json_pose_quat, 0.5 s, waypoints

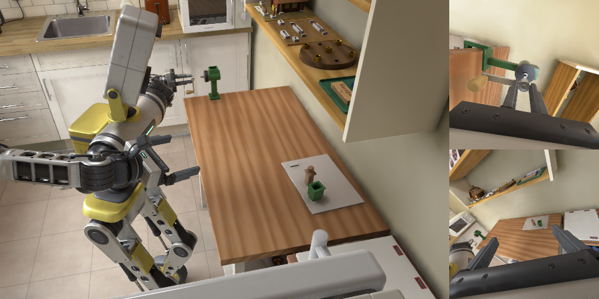R 323 -225 1292, 50 81 -30, 80 -56 -20, 110. L -49 765 946, 89 45 1, -2 2 100, 22. Base. Camera 631 -864 1854, -23 75 -62, 96 28 -2
{"right": {"position": [0.323, -0.225, 1.292], "rotation": [0.344, -0.741, -0.316, -0.484], "gripper": 0.110}, "left": {"position": [-0.049, 0.765, 0.946], "rotation": [0.380, 0.358, 0.606, 0.600], "gripper": 0.022}, "base": [0.000, 0.000, 0.000]}

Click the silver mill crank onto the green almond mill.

{"left": {"position": [-0.021, 0.778, 0.950], "rotation": [0.382, 0.353, 0.609, 0.598], "gripper": 0.012}}
